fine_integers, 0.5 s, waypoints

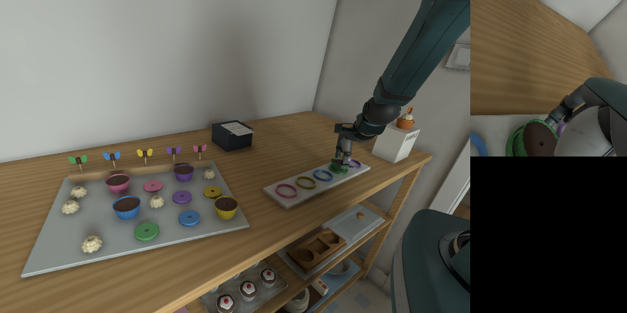R 230 -506 864, 0 0 -100, 29 -96 0, 29, tips 15 15 124, 16 73 126, 6 45 64. Base. Camera 268 265 1213, 36 -81 -47, -90 -44 7
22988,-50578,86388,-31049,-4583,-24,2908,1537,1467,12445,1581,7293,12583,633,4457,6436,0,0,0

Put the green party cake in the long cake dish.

22987,-50586,86178,-31068,-4578,-15,1275,1664,2108,12444,1572,6608,12464,634,4466,6438,10,0,0
